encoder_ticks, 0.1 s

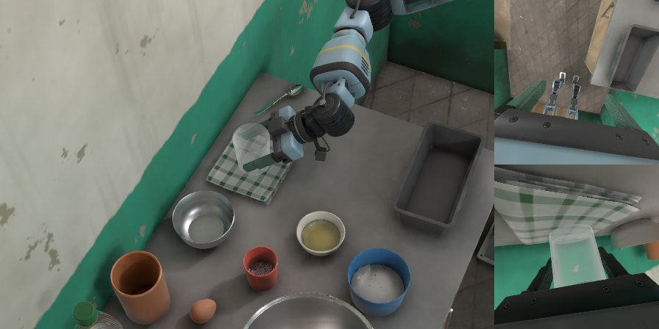R joints 81 60 -63 78 15 -74 -94, 613 -638 63, 44 -76 -48, 86 50 0, 76. L joints 140 6 -89 82 118 -97 78, 431 -33 280, 0 0 -100, 0 -100 0, 110. Torso joints 448. Camera 1504 -47 1501, -48 -33 -81, -46 88 -8
2968,2736,1326,2935,2214,1202,974,76,3645,2118,1032,2986,3390,942,2939,110,448

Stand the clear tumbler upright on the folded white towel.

2968,2736,1326,2934,2213,1203,975,104,3645,2118,1032,2986,3390,942,2939,110,448
